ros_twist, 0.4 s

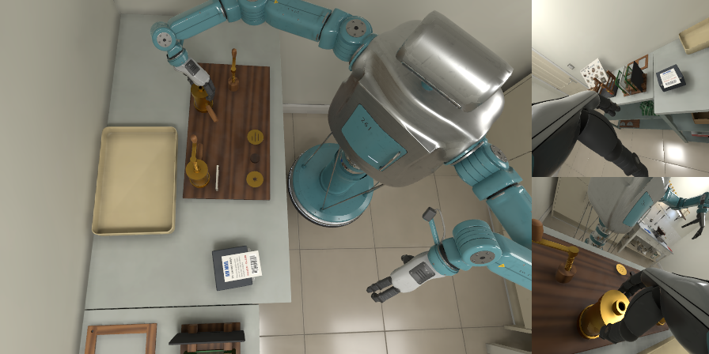R 419 -510 118, 0 0 -100, -23 97 0, 61, tips 16 8 125, 21 85 125, 4 84 125. L 441 279 337, 0 0 -100, -100 0 0, 96, tips 15 12 123, 21 -106 124, 4 -106 125. Base. Camera 725 49 1142, -25 -17 -95, -76 65 9

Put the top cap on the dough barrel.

right_twist: {linear: {x: 0.000, y: 0.002, z: -0.001}, angular: {x: -0.02, y: 0.00, z: -2.05}}
right_gripper: {position: 0.046}
right_thumb: {thumb_x: 0.000, thumb_y: 0.000, thumb_z: 0.000}
right_index: {index_x: 0.000, index_y: 0.000, index_z: 0.000}
right_middle: {middle_x: 0.000, middle_y: 0.000, middle_z: 0.000}
left_twist: {linear: {x: 0.000, y: 0.000, z: 0.000}, angular: {x: 0.00, y: 0.00, z: 0.00}}
left_gripper: {position: 0.096}
left_thumb: {thumb_x: 0.000, thumb_y: 0.000, thumb_z: 0.000}
left_index: {index_x: 0.000, index_y: 0.000, index_z: 0.000}
left_middle: {middle_x: 0.000, middle_y: 0.000, middle_z: 0.000}
cmd_vel: {linear: {x: 0.000, y: 0.000}, angular: {z: 0.000}}
